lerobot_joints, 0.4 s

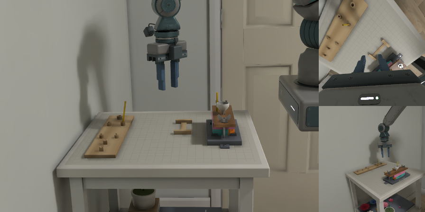R joints -27 29 -9 105 6 47 59, 528 168 955, 0 0 -100, -70 -72 0, 37. Torso joints 525. Base. Camera 439 1438 1242, 9 -96 -26, -100 -8 -4
{"j1.pos": -26.6, "j2.pos": 28.9, "j3.pos": -8.9, "j4.pos": 104.5, "j5.pos": 5.8, "j6.pos": 46.8, "j7.pos": 59.2, "grip.pos": 34, "t1.pos": 524.6, "forward.pos": 0.0, "left.pos": 0.0, "turn_left.pos": 0.0}

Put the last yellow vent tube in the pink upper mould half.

{"j1.pos": -26.3, "j2.pos": 42.6, "j3.pos": -17.0, "j4.pos": 82.6, "j5.pos": 13.8, "j6.pos": 56.1, "j7.pos": 86.5, "grip.pos": 34, "t1.pos": 524.7, "forward.pos": 0.0, "left.pos": 0.0, "turn_left.pos": 0.0}
